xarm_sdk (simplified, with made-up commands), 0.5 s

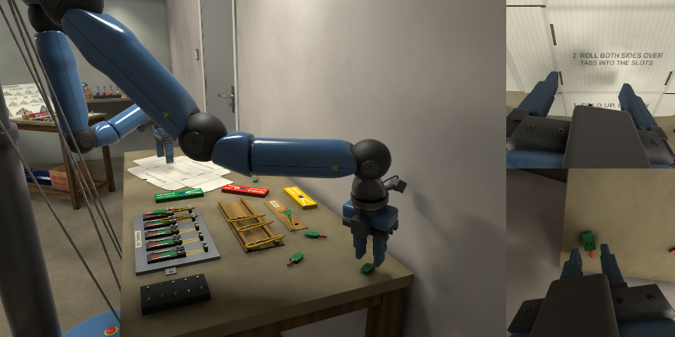R 514 -620 36, 19 4 -98, -19 98 0, 31. L 400 287 57, 0 0 -100, 0 -100 0, 94. Base. Camera -37 -1020 441, 52 80 -31, 83 -55 -2
right.set_servo_cartesian([513.7, -619.6, 35.8, 179.8, 11.4, -169.2])
right.set_gripper_position(276)
left.set_servo_cartesian([399.6, 286.6, 57.2, -180.0, 0.0, 0.0])
left.set_gripper_position(850)
base.move(0.0, 0.0, 0.0)

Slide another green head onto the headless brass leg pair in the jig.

right.set_servo_cartesian([514.0, -619.7, 18.1, 179.8, 11.4, -169.1])
base.move(0.0, -0.2, 0.0)
